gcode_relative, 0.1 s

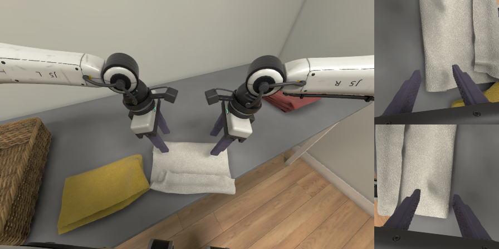R 435 -59 863, 10 22 -97, 99 1 10, 65. L 429 112 862, 13 -19 -97, -99 -13 -11, 64. Base. Head 6 46. Camera 150 8 1235, 69 7 -72, 10 -100 0

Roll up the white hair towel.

T1 G91 G1 X1.3 Y1.0 Z-0.6 A-0.2 B-0.4 C1.2 S65.0
T2 G91 G1 X1.2 Y0.5 Z-0.6 A0.1 B-0.4 C-1.2 S63.6
